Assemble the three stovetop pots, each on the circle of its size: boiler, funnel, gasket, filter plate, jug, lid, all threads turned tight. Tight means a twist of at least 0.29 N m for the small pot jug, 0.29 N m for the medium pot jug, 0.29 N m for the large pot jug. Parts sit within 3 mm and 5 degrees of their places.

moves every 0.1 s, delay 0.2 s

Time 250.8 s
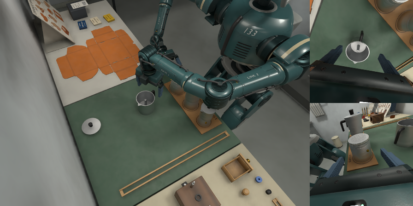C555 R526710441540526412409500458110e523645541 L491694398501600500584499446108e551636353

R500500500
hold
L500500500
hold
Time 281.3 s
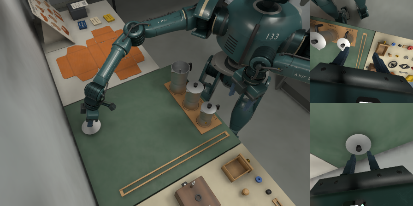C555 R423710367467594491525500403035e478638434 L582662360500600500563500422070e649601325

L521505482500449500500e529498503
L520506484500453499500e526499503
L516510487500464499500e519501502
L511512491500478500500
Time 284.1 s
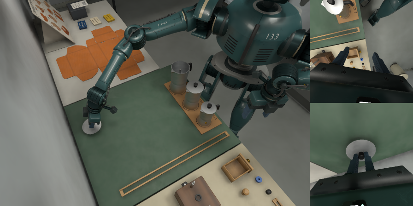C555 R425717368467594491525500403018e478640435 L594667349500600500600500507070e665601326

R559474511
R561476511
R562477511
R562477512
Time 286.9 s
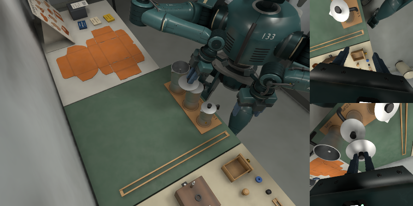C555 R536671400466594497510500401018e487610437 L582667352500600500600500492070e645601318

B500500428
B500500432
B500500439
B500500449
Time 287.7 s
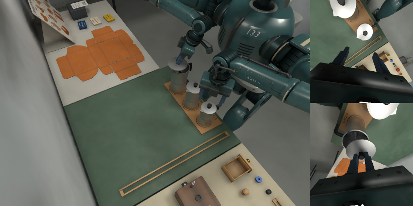C555 R527671427467594508476500403018e493610476 L554667367500600500591500458070e605601313

hold
R505506499501500503500 B500500499
R511512499501500506500e504493473
R512513499502500507500e506489469
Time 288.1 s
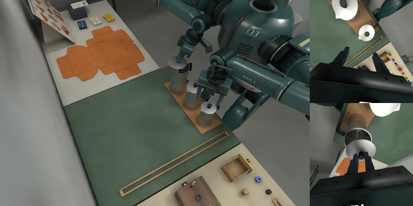C555 R527671428467594509474500403018e494610478 L553667368500600500590500457070e603601313

R509510499501500505500e507490475
R506507499
R502504500500500499500
R500503500499500496500
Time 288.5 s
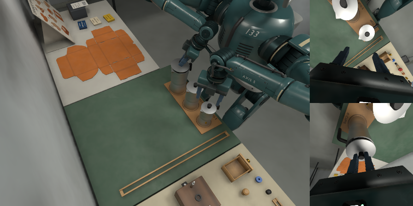C555 R532676428459590511474500404018e496606465 L553667368500600500590500457070e603601313

R500503500498500494500
R500503500499500494500
R499503500499500496500
R499502500499500498500
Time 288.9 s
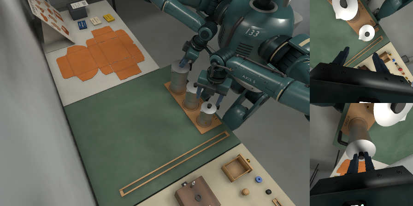C555 R532678428464593510474500404018e495608469 L553667368500600500590500457070e603601313

hold
hold
R500501500500500500511
hold
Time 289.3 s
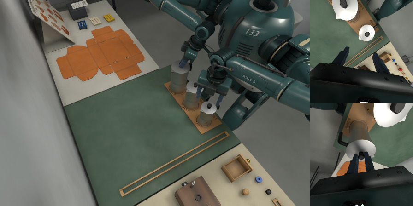C555 R532678428467594509474500404018e494609471 L553667368500600500590500457070e603601313

hold
hold
R500492500
R500477500
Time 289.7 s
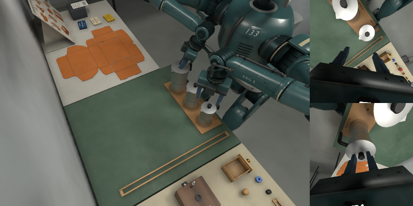C555 R532679428467594509474500404029e494609471 L553667368500600500590500457070e603601313

R493467503
R481465509
R470469515
R464477518
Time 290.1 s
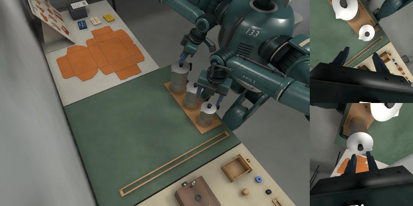C555 R528666430467594509474500404029e496604480 L553667368500600500590500457070e603601313

R465485516
R473490513501500500500
R484494508
R493497503
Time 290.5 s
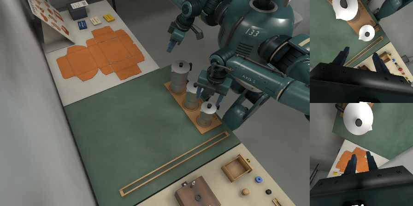C555 R514659437468594509474500404029e497606499 L553667368500600500590500457070e603601313

hold
hold
hold
hold
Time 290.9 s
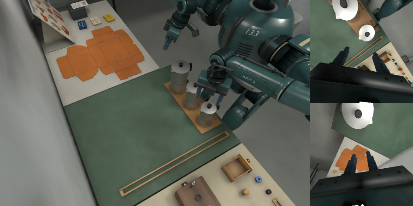C555 R512658437468594509474500404029e497606500 L553667368500600500590500457070e603601313

hold
hold
hold
hold
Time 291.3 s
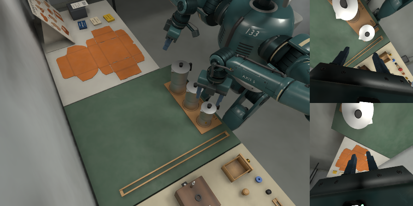C555 R513658437467594509474500404029e497606500 L553667368500600500590500457070e603601313

hold
hold
hold
hold
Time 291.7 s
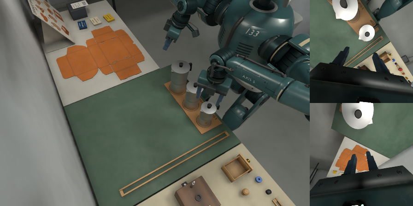C555 R513658437467594509474500404029e497606500 L553667368500600500590500457070e603601313

done
